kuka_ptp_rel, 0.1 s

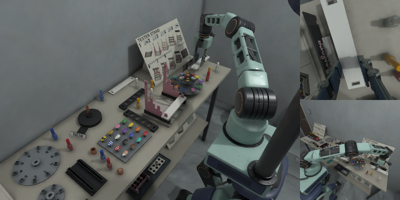R joints 59 66 25 46 -22 69 48, 483 -520 65, 5 -1 -100, -100 -1 -5, 39. Torso joints 314. Base. Camera -26 653 796, 47 -60 -65, -79 -61 0

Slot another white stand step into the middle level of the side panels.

PTP_REL {A1 0.33, A2 -2.15, A3 0.05, A4 3.38, A5 0.19, A6 -1.13, A7 0.87}
GRIP(31.0)
